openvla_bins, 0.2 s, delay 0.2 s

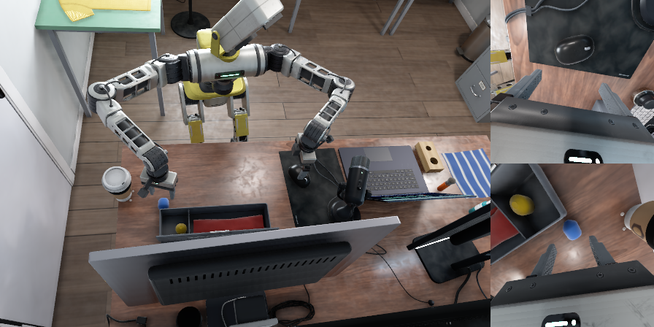R -293 105 1201, -10 57 82, -98 -22 3, 63. L 200 -3 1284, -13 49 86, 10 87 -48, 110. Base. Camera 1216, 12 -49 -86

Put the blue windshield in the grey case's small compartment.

128 130 128 132 115 112 146 128 128 128 128 128 128 255 128 128 128
